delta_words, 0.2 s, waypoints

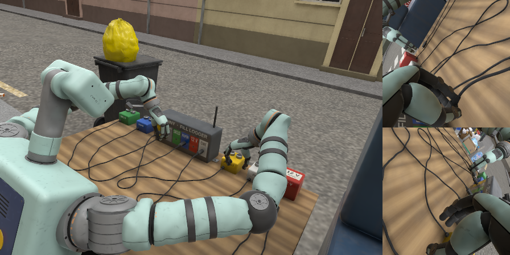R 202 475 765, 10 99 11, -86 3 52, 38, tips 13 14 104, 20 65 106, 5 65 105. L -70 487 935, 8 99 10, -77 -1 64, 8, tips 13 -27 104, 21 -46 105, 5 -49 106. Base. Camera 575, 4 42 91, 99 -10 0

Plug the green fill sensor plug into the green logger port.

R right 35 down 1 near 34 tipnear 1 ccw 1 close 1t500501501i500500500m500500500 L right 24 down 24 away 5 tipright 1 close 8t502478491i497510496m500511494 B500500500
